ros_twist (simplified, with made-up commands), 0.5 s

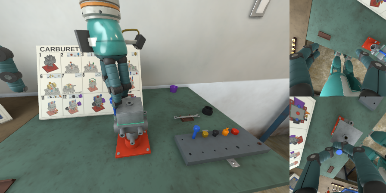R 411 23 170, 1 -1 -100, -87 -49 0, 0, tips 0 -7 144, 12 -4 141, -12 16 148. L 370 238 221, 0 -1 -100, 35 -94 1, 95, tips 0 56 146, 12 -55 147, -12 -56 147. Base. Head -9 29. Camera 198 -14 283, 87 -13 -48, -15 -99 0

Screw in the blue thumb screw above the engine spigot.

right_twist: {linear: {x: -0.005, y: 0.010, z: -0.001}, angular: {x: 0.01, y: 0.00, z: -0.64}}
right_gripper: {position: 0.000}
right_thumb: {thumb_x: 0.000, thumb_y: 0.000, thumb_z: 0.000}
right_index: {index_x: 0.000, index_y: 0.000, index_z: 0.000}
right_middle: {middle_x: 0.000, middle_y: 0.000, middle_z: 0.000}
left_twist: {linear: {x: 0.000, y: 0.000, z: 0.000}, angular: {x: 0.00, y: 0.00, z: 0.00}}
left_gripper: {position: 0.095}
left_thumb: {thumb_x: 0.000, thumb_y: 0.000, thumb_z: 0.000}
left_index: {index_x: 0.000, index_y: 0.000, index_z: 0.000}
left_middle: {middle_x: 0.000, middle_y: 0.000, middle_z: 0.000}
cmd_vel: {linear: {x: 0.000, y: 0.000}, angular: {z: 0.000}}
head: {pan: 0.00, tilt: 0.00}
